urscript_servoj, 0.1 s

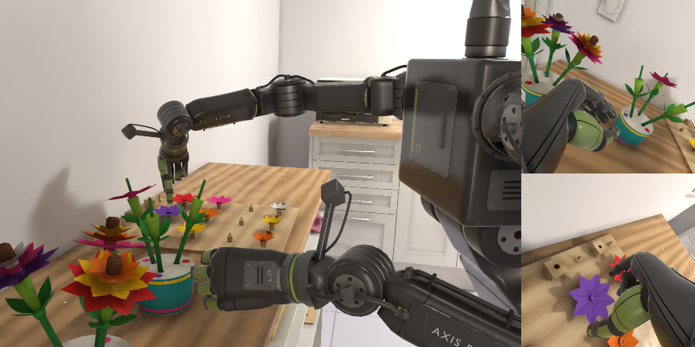R joints 85 44 -94 70 -125 92 -74, 584 -415 81, -2 2 -100, 19 -98 -2, 56, tips 15 -1 125, 15 95 125, 6 44 74, -10 40 66, -22 39 60. L joints -4 45 -12 127 43 -28 69, 448 140 130, 30 -87 -40, -95 -25 -16, 11, tips 15 -34 124, 21 -60 125, 4 -60 125, -12 -60 122, -28 -62 109. Torso joints 465. Base. Camera 442 786 419, -7 -97 -23, -100 7 1
servoj([1.4884, 0.7732, -1.6427, 1.2178, -2.1798, 1.6071, -1.2901]) # right
rq_move(107) # right
set_thumb([0.015, -0.001, 0.125]) # right
set_index([0.015, 0.095, 0.125]) # right
set_middle([0.006, 0.044, 0.074]) # right
set_ring([-0.010, 0.040, 0.066]) # right
set_little([-0.022, 0.039, 0.060]) # right
servoj([-0.0641, 0.7819, -0.2080, 2.2229, 0.7523, -0.4878, 1.2025]) # left
rq_move(226) # left
set_thumb([0.015, -0.034, 0.124]) # left
set_index([0.021, -0.060, 0.125]) # left
set_middle([0.004, -0.060, 0.125]) # left
set_ring([-0.012, -0.060, 0.122]) # left
set_little([-0.028, -0.062, 0.109]) # left
set_torso([0.465])
set_base([0.000, 0.000, 0.0000])

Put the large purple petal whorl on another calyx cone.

servoj([1.4602, 0.7601, -1.6521, 1.1787, -2.1959, 1.5954, -1.2448]) # right
set_little([-0.021, 0.039, 0.060]) # right
set_index([0.021, -0.059, 0.126]) # left
set_ring([-0.013, -0.060, 0.122]) # left
